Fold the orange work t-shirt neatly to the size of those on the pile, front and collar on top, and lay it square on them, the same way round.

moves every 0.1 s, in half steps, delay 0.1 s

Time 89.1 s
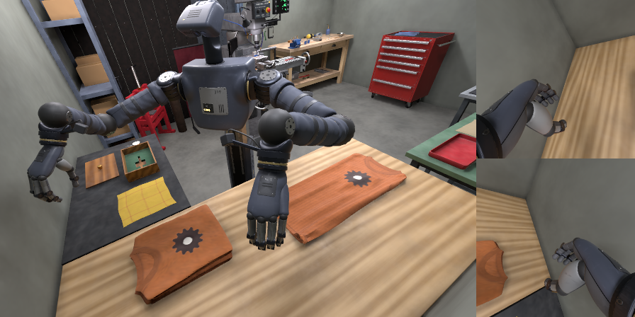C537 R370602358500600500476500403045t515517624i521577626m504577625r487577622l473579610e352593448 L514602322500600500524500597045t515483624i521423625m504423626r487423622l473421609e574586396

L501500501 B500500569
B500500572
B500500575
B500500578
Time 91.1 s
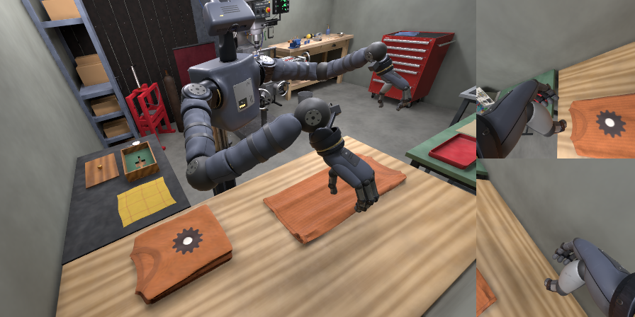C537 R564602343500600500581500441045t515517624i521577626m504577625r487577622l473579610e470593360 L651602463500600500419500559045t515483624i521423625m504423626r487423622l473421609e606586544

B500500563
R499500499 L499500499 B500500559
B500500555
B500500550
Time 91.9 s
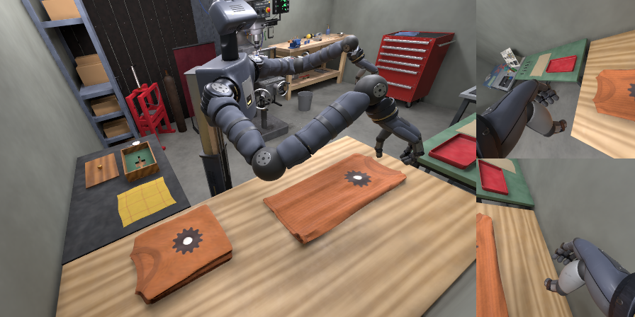C537 R609602381500600500596500471045t515517624i521577626m504577625r487577622l473579610e518593366 L651602522500600500404500529045t515483624i521423625m504423626r487423622l473421609e580586586

L500500497 B500500525
B500500519
B500500514
R499500499 L500500497 B500500508
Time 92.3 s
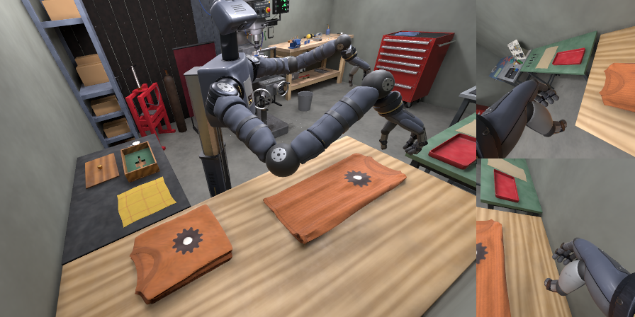C537 R615602388500600500597500477045t515517624i521577626m504577625r487577622l473579610e525593369 L649602532500600500403500523045t515483624i521423625m504423626r487423622l473421609e575586591

hold
L499498499
hold
hold
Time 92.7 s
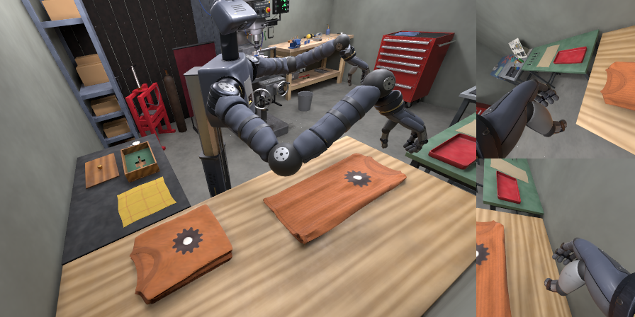C537 R616602389500600500598500478045t515517624i521577626m504577625r487577622l473579610e526593369 L649602533500600500402500522045t515483624i521423625m504423626r487423622l473421609e573586592

hold
R500514506500494500500t500499500i500502500m500501500r500501500l500501500 L483514481500494500500t500501500i500499500m500499500r500498500l500498500
R499528511503488500500t500498500i500503500m500502500r500502500l500502500 L466528458497488500500t500502500i500498500m500498500r500497500l500497500
R498534513503486500500m500502500r500502500 L459534448497486500500
R499534511503486500500 L460534449499486499500
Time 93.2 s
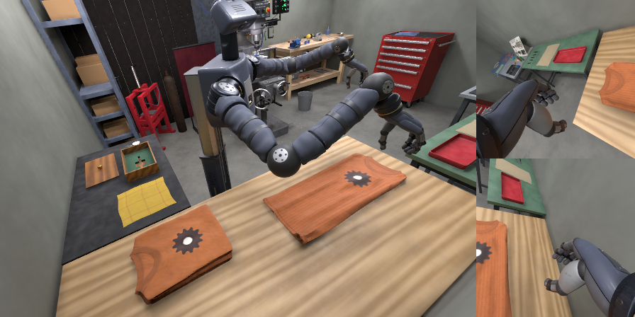C537 R616605391500600501598500482047t515516624i521578626m504578625r487578622l473580610e525595369 L645605529500600499402500518047t515484624i521422625m504422626r487421622l473419609e573588592

R499534514503486500500 L462534451497488500500t500501500
R499534514503488500500 L462534451499488501500
R499534514501488501500 L460534452499486501500
R498534513501486501500 L462534451497486500500
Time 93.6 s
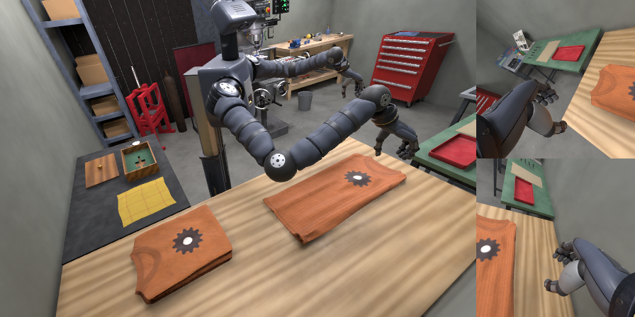C537 R616613393500600503600501492049t515515624i521579626m504579625r487579622l473581610e523598369 L636613518501600498400501508049t515485624i521421625m504421626r487420622l473418609e575593588

R499534514503486500500 L462534451497486500500
R499534511501486499500 L459534451497486500500
R501534513503486500500 L459534451499488501500e511520464
R499534514503486500500 L462532451499488501500e511518461
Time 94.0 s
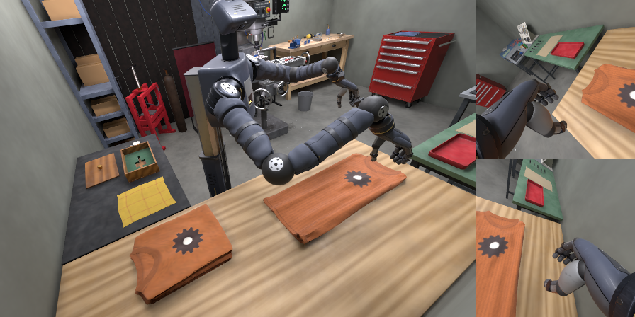C537 R616620396499600504600501503049t515515624i521579626m504579625r487579622l473581610e522602370 L628620507501600496400501497049t515485624i521421625m504421626r487420622l473418609e577599581

R499534514503486500500 L462534451497486500500
R499534514503486500500 L460536452499486499500
R499532514503488500500 L460534452499486499500
R499534514503488500500 L462532451497488500500
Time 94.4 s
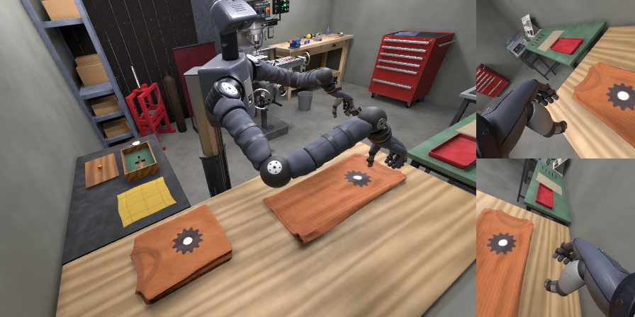C537 R615628399498600506599501514049t515515624i521579626m504579625r487579622l473581610e520605371 L619628496502600494401501486049t515485624i521421625m504421626r487420622l473418609e578604572

R501534513501486499500 L462534451499488501500
R498534513501486499500 L462534451499486501500
R498532513503486500500 L459534451497486500500e499524448
R499534511501486501500 L460532452497486500500
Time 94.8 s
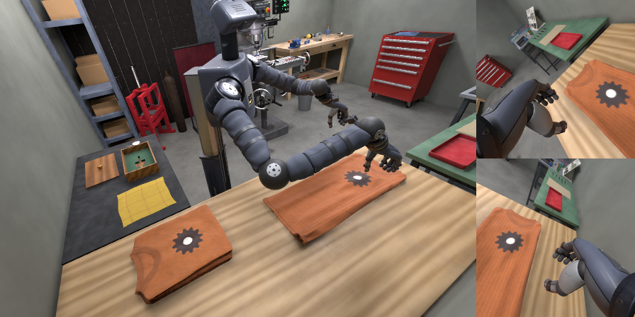C537 R615636403498600507597501525049t515515624i521579626m504579625r487579622l473581610e519609372 L610636484503600493403501475049t515485624i521421625m504421626r487420622l473418609e578612557

R499534514503488500500 L462532451497486500500
R500532516503488500500 L462534451497488500500e493520444
R499532514503486500500 L462534451497488500500e504496451
R499534514503486500500 L460534452497486500500e513478451
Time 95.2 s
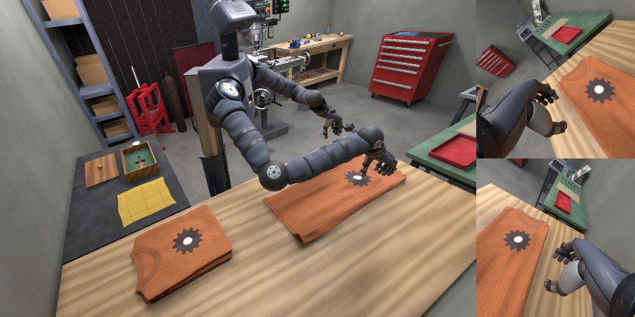C537 R615644406496600509594500535049t515515624i521579626m504579625r487579622l473581610e519612374 L601644473504600491406501465049t515485624i521421625m504421626r487420622l473418609e578615546

R501534513501486501500 L460534452497486500500e512476447
R499534514501486501500 L462534451499486501500e506482441
R499534514503488500500 L462532451499488501500e499488439
R499536511501488499500 L463534455497488500500e493494444
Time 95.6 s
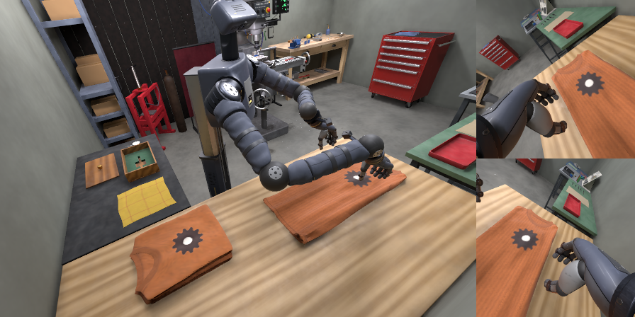C537 R615651409494599510589501545049t515515624i521579626m504579625r487579622l473581610e520614376 L593651462505599490411500455049t515485624i521421625m504421626r487420622l473418609e579611533

R498544507501492499500 L476544473e499490466
R498554504 L492556491500498500500e499498487
R501562501 L501562501e493512498
R501562501 L501562501
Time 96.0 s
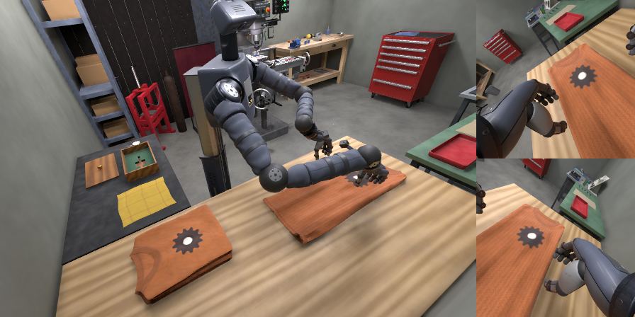C537 R615662410494599511587500549049t515515624i521579626m504579625r487579622l473581610e520618379 L589662457506599490413500451049t515486624i521421625m504421626r487420622l473418609e578611528

R500562500 L499562501
R499562499 L499560501
R499562499 L500560500
R500560503 L500560500e486518496
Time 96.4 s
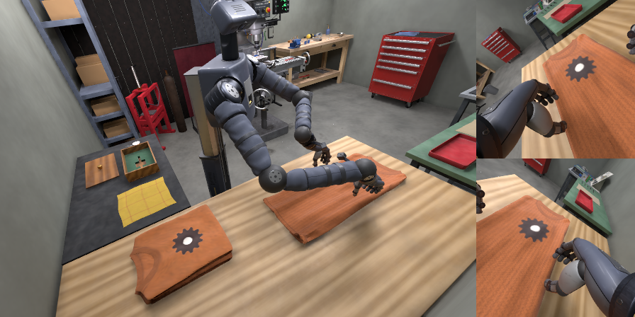C537 R615674410494599511587500549049t515515624i521579626m504579625r487579622l473581610e520622382 L589674457506599490413500451049t515486624i521421625m504421626r487420622l473418609e575616529

R501550501 L500550500e488516495
R500538500 L501538501e484522500
R497530500 L499530501
R499522501 L499524501
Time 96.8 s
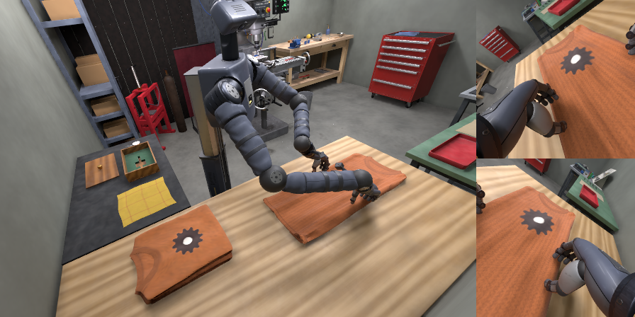C537 R615686410494599511587500549049t515515624i521579626m504579625r487579622l473581610e520625386 L589686457506599490413500451049t515486624i521421625m504421626r487420622l473418609e571621528

R500512500 L500512500
hold
R500500500
hold
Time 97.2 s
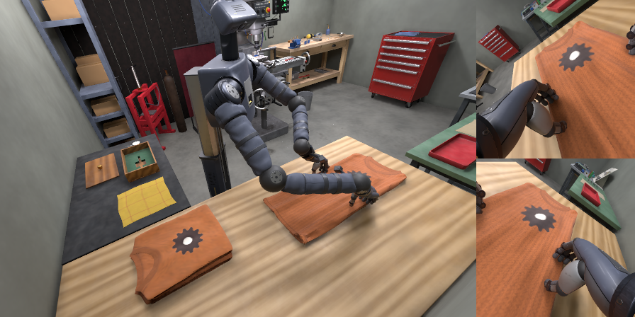C537 R615688410495599511587500549049t515515624i521579626m504579625r487579622l473581610e520626387 L589688457506599490413500451049t515486624i521421625m504421626r487420622l473418609e571622528

hold
hold
hold
L501500499
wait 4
R500504500 L500502500
R500514500 L500510500
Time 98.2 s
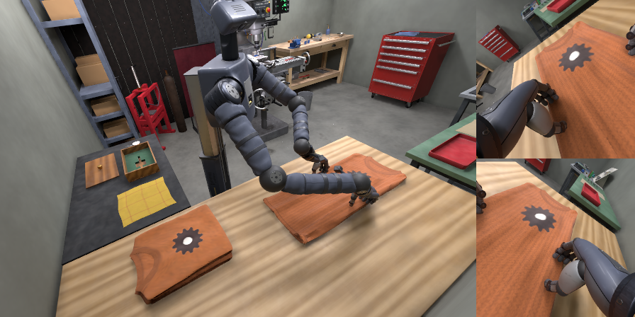C537 R615689410495599511587500549049t515515624i521579626m504579625r487579622l473581610e520626387 L589689457506599490413500451049t515486624i521421625m504421626r487420622l473418609e571622528

R499520501 L499514501
R499516501 L499506501
R499512501 L500498500
Rm500501500 L501500499
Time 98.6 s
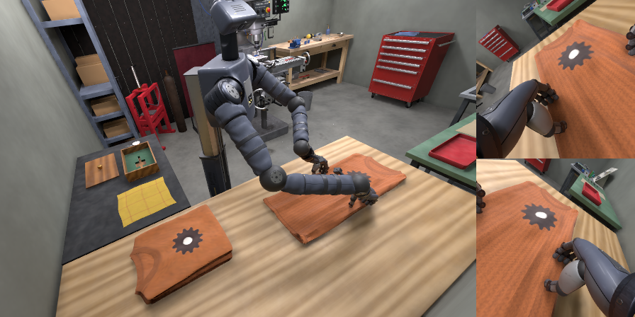C537 R615691410495599511587499549049t515514624i521579626m504579625r488579621l473581610e521627388 L589690457506599490413500451049t515485624i521421625m504421626r487420622l473418609e570622527

Rr500501500 L501504499
L501504499
R497512500 L501504499
Ri500501499m500502501 L501504499
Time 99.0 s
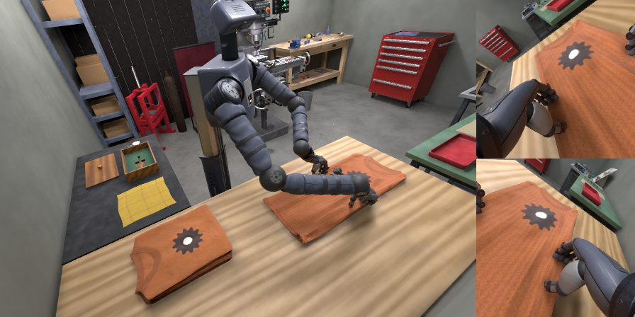C537 R615691411495599511587499549050t515514624i521579626m504579625r488580621l473581610e521627388 L589690457506599490413500451049t515485624i521421625m504421626r487420622l473418609e570623527

L501504499
L501506499
Ri501500500
hold
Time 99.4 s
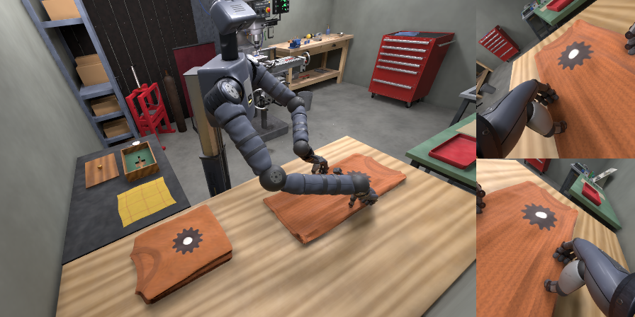C537 R615691411495599511587499549050t515514625i521579625m504579625r488580621l473581610e521627388 L589691457506599490413501451049t515485624i521421625m504421625r487420622l473418609e570623527

Rt499500501i500500501m500502502 L501506499
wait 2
Lm501499500
Rm500503501
Rr499500501 Lt501501500
hold
L501506499500500500500
R497512500501500499500t500500499r500499500 L501508499502500496500m500500501
R497512500503500497500r501500499 L501510499503500495500
